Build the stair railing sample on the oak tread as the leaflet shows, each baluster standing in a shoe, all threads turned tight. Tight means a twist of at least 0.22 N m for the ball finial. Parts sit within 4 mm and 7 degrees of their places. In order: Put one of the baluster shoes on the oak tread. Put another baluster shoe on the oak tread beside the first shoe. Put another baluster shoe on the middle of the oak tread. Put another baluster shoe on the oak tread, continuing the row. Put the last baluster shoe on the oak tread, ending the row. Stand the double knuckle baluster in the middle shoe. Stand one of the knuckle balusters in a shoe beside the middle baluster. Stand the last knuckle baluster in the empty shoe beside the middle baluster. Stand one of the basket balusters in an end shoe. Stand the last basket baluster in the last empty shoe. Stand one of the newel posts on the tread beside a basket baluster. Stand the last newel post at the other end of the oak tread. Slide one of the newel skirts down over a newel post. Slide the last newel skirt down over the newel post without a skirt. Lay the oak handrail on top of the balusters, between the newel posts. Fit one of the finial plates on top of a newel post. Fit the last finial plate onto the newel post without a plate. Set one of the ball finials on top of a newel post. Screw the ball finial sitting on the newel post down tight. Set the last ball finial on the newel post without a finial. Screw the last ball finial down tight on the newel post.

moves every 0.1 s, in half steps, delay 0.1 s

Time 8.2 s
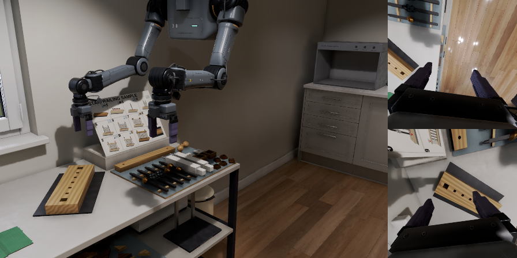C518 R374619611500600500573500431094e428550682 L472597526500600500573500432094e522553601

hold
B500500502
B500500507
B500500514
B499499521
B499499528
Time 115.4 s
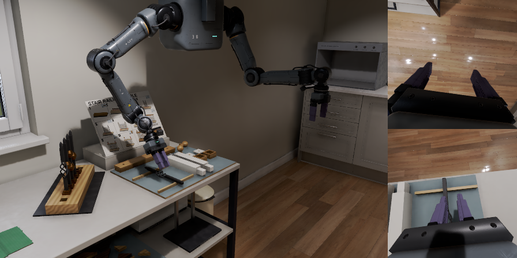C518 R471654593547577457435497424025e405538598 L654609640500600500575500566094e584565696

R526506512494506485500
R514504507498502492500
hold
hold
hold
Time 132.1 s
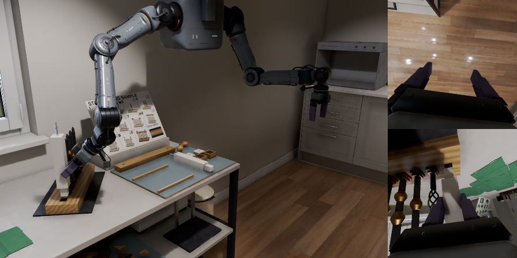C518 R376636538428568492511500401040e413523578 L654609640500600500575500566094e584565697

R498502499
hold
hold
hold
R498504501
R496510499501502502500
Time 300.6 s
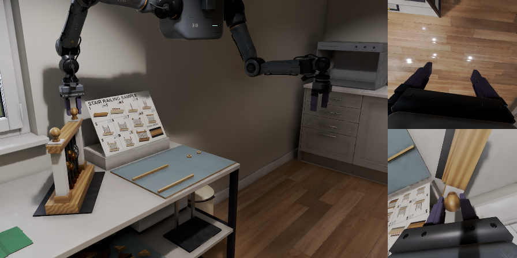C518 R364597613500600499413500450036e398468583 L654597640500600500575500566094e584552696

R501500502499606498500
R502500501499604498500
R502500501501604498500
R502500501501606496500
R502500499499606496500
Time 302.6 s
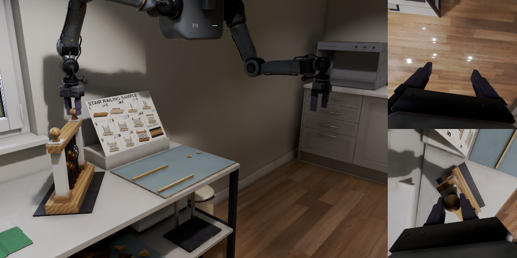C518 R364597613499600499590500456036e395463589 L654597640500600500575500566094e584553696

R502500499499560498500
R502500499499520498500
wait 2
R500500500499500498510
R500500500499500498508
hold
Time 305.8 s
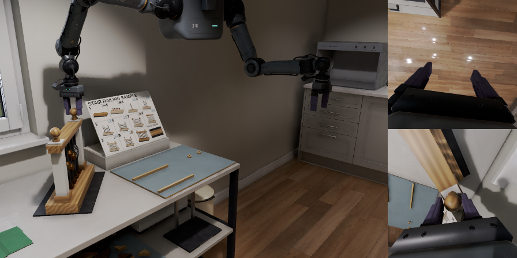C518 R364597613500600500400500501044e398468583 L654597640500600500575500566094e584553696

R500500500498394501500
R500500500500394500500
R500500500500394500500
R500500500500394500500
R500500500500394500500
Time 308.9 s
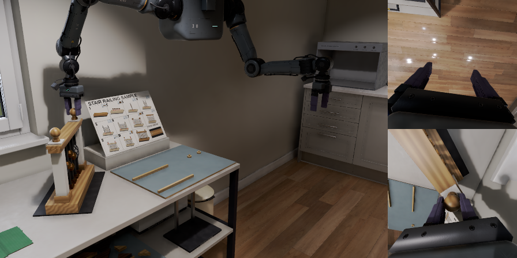C518 R364597613499600500411500546036e398468584 L654597640500600500575500566094e585553696

R502500501499606498500e494494508
R502500501499606498500
R500500500499608498500
R500500500499608498500
R500500500499606498500
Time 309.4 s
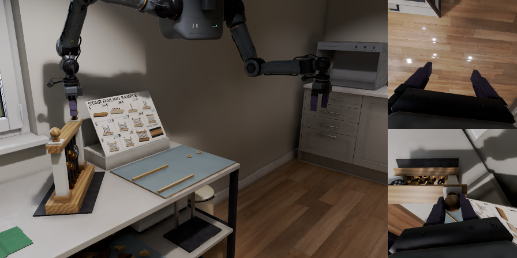C518 R364597613500600500493500600036e397466585 L654597640500600500575500566094e584553696

R500500500499606498500
R500500500500606500500
R500500500500606500500
R500500500500608500500
R502500499501608498500
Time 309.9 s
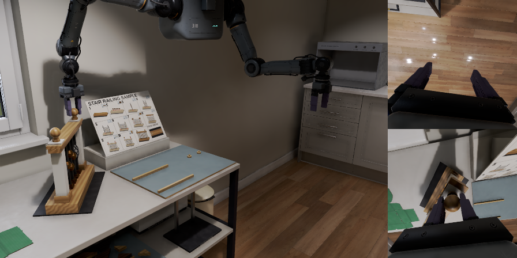C518 R364597613500600499574500567036e396466586 L654597640500600500575500566094e584553696

R502500499501606498500
R502500499499606498500e491492513
R502502499499608498500
R500502500501588498500
R500500500502550499500
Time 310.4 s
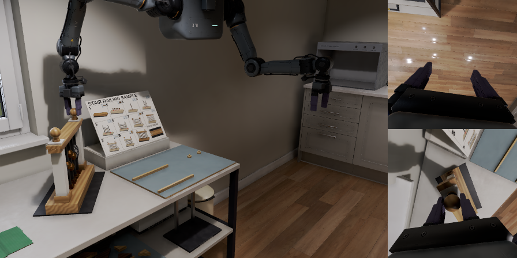C518 R364597613500600499594499465037e395464589 L654597640500600500575500566094e584552696

R500500500500520500500
R500500500500508500500
hold
hold
R500500500500502500514
hold
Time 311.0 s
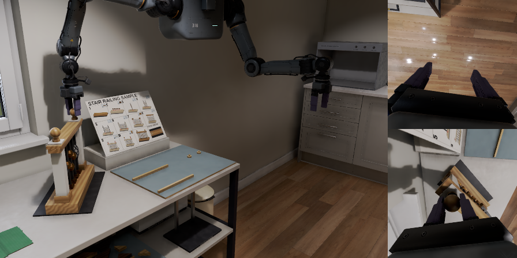C518 R364597613501600499588499452036e395464589 L654597640500600500575500566094e584552696

hold
hold
hold
hold
R500486500
R500462500
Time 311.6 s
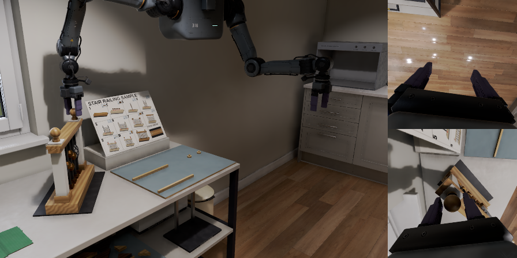C518 R364597613501600499588499452050e395464589 L654597640500600500575500566094e584552696

R500434500
R500410500
R500406500
R500424500
R500452500
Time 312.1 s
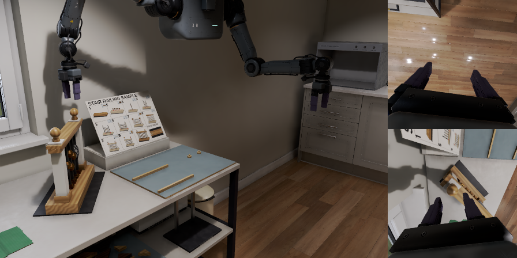C518 R364577613500600499587500452050e399445592 L654597640500600500575500566094e584552696

R500480500
R500496500
hold
hold
hold
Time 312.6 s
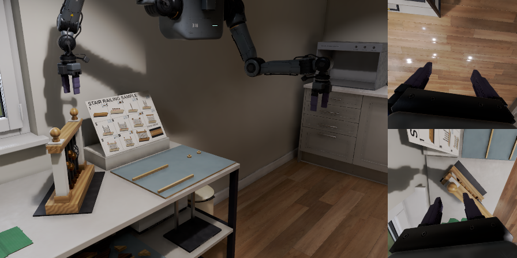C518 R364572613501600499588499452050e401440592 L654597640500600500575500566094e584552696

hold
hold
hold
hold
hold
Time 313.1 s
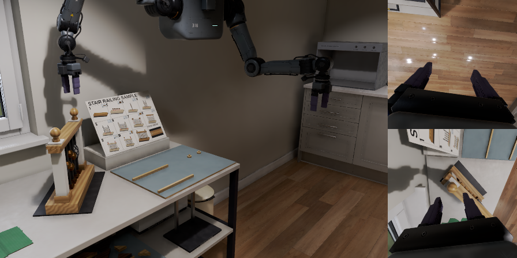C518 R364572613501600499587499452050e401440592 L654597640500600500575500566094e584552696

done
